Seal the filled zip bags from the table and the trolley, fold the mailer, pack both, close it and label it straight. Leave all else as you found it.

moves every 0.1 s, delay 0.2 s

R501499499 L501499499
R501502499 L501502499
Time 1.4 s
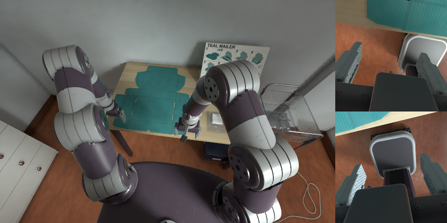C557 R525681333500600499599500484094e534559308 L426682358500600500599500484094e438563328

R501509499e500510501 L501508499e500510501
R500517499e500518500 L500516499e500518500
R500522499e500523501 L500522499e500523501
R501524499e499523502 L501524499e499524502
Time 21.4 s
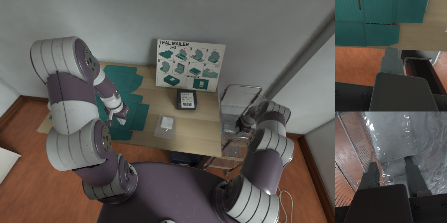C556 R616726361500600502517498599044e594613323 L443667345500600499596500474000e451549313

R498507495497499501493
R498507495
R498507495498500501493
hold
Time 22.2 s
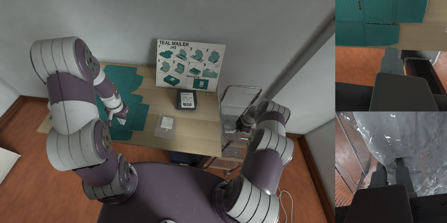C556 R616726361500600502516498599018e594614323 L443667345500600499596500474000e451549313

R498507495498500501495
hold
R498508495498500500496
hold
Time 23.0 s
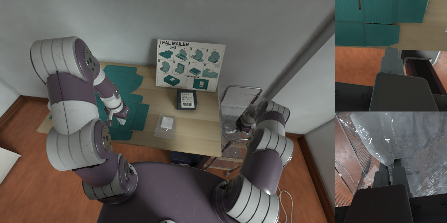C556 R616726361501600501517499599010e594614323 L443667345500600499596500474000e451549313

R498508496499500501497
hold
R496497495498500501497
R494480495
R494463498
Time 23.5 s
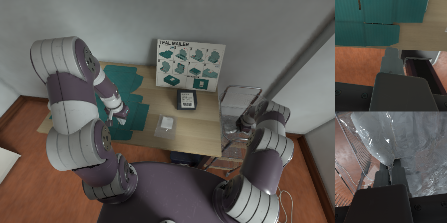C556 R616726361501600501517499599008e593612323 L443667346500600499596500474000e451549313

R495451498500499500500
R496448498500498500497
R496448498
R497449498499498501500
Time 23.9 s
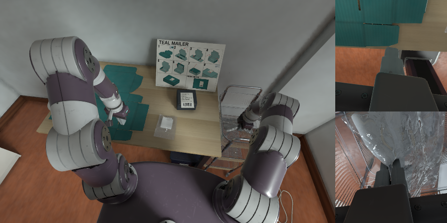C557 R614710359501600501516499599007e591594321 L443667345500600499596500474000e450549312

R497448499
R497448499500498501500
R497448498500498500500
R494449498501498499500
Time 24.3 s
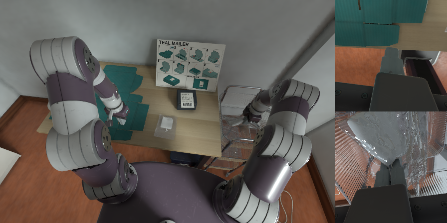C557 R613688359500600501514499599007e588577317 L443667345500600499596500474000e450549312

R489450498503496498500
R487451497504495498500
R486450497505495498500
R486450498506495497500
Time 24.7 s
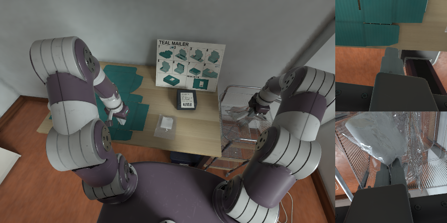C557 R610667359503600505509495599007e581561309 L443667345500600499596500474000e450549312

R486450498506495497500
R481457497504493498500
R472467496503490498500
R467474496503488498500
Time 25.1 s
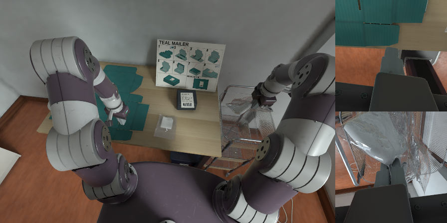C556 R604646359506599514501486599007e573548298 L443667345500600499596500474000e450549312

R466476496502487499500
R466476496502487499500
R466476496503487499500 L500499499
R463481496502486500500
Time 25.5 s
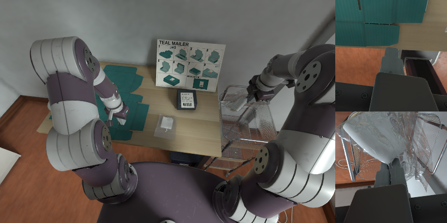C556 R590635357506598519483482597007e564541289 L443667345500600499596500474000e450549312

R459489496500485500500
R456496496499484500500
R455497496499483500500
R455497495500483500500
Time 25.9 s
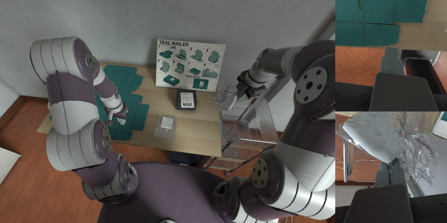C556 R574628356504597522463481591007e558537284 L443667345500600499596500474000e450549313

R455497494500483500500
R455497494500483500500
R456497495499483500500
R454497495500482500500
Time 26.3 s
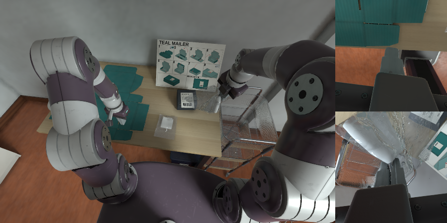C556 R555627354500598522442482579007e552536281 L443667345500600499596500474000e450549313

R451498495502482500500
R450499495502481500500
R450499494502481500500
R449499495503481500500
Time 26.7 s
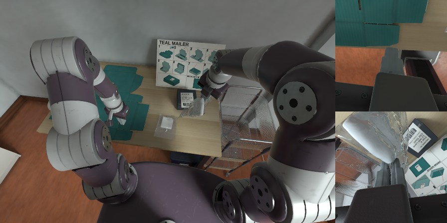C556 R535627353496597522423482562007e547536280 L443667345500600499596500474000e450549312

R449499495503481500500
R456508495500483499500
R465523496497486499500
R471533497496489498500
